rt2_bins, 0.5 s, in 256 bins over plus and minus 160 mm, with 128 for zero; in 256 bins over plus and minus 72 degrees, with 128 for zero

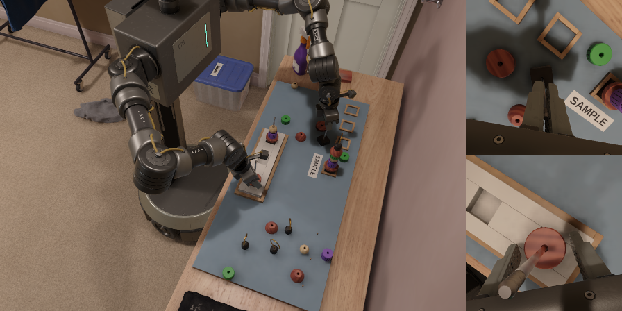R 496 -192 69, 23 35 -91, 82 -57 -1, 60. L 632 129 114, 14 10 -98, 57 -82 0, 4. Camera 825 -878 1236, -31 51 -81, 86 52 0

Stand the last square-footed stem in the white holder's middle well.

0 134 95 149 128 127 126 116 114 108 145 128 128 126 255
